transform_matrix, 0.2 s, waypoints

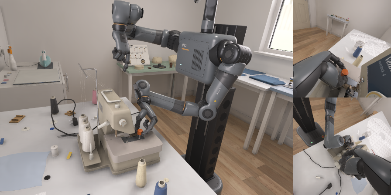R 521 -89 1123, 22 -52 -83, -16 82 -55, 0, tips 35 77 95, 30 110 121, 6 40 65, -13 38 60. L 507 162 864, 68 33 -65, 57 -80 19, 6, tips 17 -31 123, 25 -62 125, 6 -45 64, -14 -43 56. Base. Camera 849 767 1312, -47 -79 -38, -87 49 6
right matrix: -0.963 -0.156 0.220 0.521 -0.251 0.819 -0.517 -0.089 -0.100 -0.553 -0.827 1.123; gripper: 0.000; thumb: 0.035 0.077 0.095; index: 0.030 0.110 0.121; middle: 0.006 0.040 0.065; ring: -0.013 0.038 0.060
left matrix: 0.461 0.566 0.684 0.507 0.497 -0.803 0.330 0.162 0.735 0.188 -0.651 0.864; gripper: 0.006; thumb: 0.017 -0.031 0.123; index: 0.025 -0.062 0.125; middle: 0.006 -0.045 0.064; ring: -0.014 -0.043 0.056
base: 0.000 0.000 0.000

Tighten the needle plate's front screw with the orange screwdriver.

right gripper: 0.001; thumb: 0.035 0.077 0.094; index: 0.029 0.110 0.121; middle: 0.006 0.040 0.066
left matrix: 0.461 0.566 0.684 0.507 0.496 -0.803 0.330 0.162 0.736 0.188 -0.651 0.864; gripper: 0.000; thumb: 0.021 -0.043 0.119; index: 0.024 -0.050 0.121
